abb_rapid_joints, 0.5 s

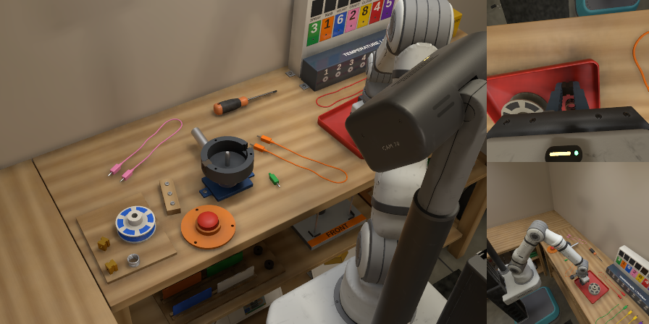R joints 39 30 112 0 38 -39, 444 -310 874, 0 0 -100, 0 100 0, 18. Torso joints 469. Base. Camera -334 593 1920, 59 -39 -71, -53 -84 2
MoveAbsJ [38.9,30.2,111.8,0.1,37.6,-38.8], vmax, fine, tool0;
g_MoveTo 17.9;
Set_torso [469.4];
Set_base [0.0,0.0,0.0];

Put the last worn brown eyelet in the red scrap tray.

MoveAbsJ [38.9,30.1,111.7,0.1,38.0,-38.8], vmax, fine, tool0;
g_MoveTo 29.9;
Set_base [0.1,-0.1,0.0];
